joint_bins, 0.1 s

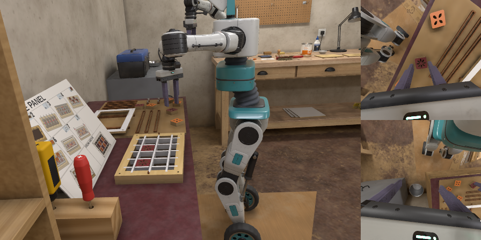R joints 135 54 -100 124 -54 98 -110, 310 -208 281, 0 0 -100, 0 100 0, 128. L joints 97 57 -103 130 88 -82 34, 338 214 64, -1 0 -100, 63 78 0, 49. Torso joints 385. Base. Camera -19 1447 450, 23 -91 -35, -97 -23 -5

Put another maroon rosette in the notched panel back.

128 128 128 128 128 128 128 255 126 128 127 127 126 129 128 97 128 128 128 128
